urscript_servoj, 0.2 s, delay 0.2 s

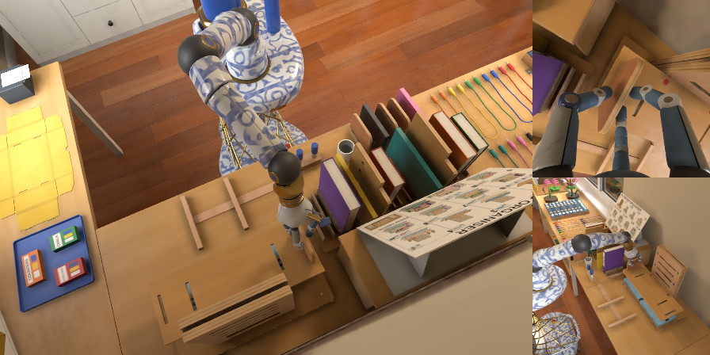R joints 41 55 56 80 122 -48 -67, 694 -96 190, 38 -2 -92, 3 -100 4, 28, tips 0 -23 147, 19 11 146, -18 10 147. Torso joints 520. Base. Camera 929 -209 1129, -42 9 -90, 39 92 -9
servoj([0.7237, 0.9592, 0.9695, 1.4038, 2.1336, -0.8435, -1.1647])
rq_move(204)
set_thumb([0.000, -0.023, 0.147])
set_index([0.019, 0.011, 0.146])
set_middle([-0.018, 0.010, 0.147])
set_torso([0.520])
set_base([0.000, 0.000, 0.0000])

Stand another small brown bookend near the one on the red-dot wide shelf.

servoj([0.7530, 0.8987, 1.0117, 1.4322, 2.1705, -0.8821, -1.1698])
rq_move(205)
set_index([0.019, 0.012, 0.146])
set_middle([-0.018, 0.011, 0.147])
set_base([0.000, 0.000, -0.0001])
